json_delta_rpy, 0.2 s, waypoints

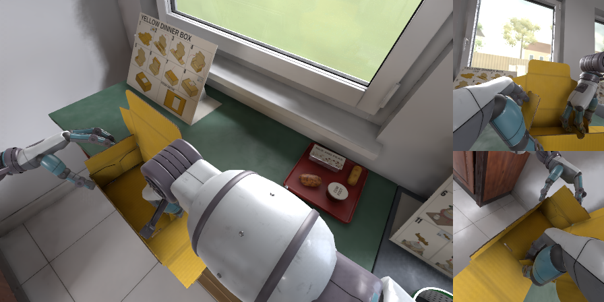R 736 243 802, 13 -31 -94, 14 95 -29, 17, tips 26 54 150, 32 74 152, 4 109 152. L 738 487 862, 30 -76 -57, -83 9 -55, 101, tips 22 4 153, 30 -118 155, 6 -118 155. Base. Camera 551 49 1347, 61 23 -76, 42 -91 6

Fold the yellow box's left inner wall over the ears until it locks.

{"right": {"position": {"x": -1.1, "y": -0.9, "z": -11.6}, "rotation": {"roll": -1.9, "pitch": 1.7, "yaw": 0.5}, "grip": 0.01, "thumb": {"thumb_x": 2.5, "thumb_y": 26.2, "thumb_z": -13.7}, "index": {"index_x": -1.6, "index_y": -17.9, "index_z": -7.3}, "middle": {"middle_x": 1.5, "middle_y": 12.1, "middle_z": 2.1}}, "left": {"position": {"x": 3.2, "y": -12.1, "z": -4.1}, "rotation": {"roll": 11.3, "pitch": 2.1, "yaw": -4.0}, "grip": 0.84, "thumb": {"thumb_x": 0.1, "thumb_y": -1.0, "thumb_z": 0.3}, "index": {"index_x": -0.1, "index_y": -0.2, "index_z": -0.4}, "middle": {"middle_x": 0.0, "middle_y": 0.2, "middle_z": 0.0}}, "base": {"forward": -0.2, "left": 0.4, "turn_left": 0.0}}
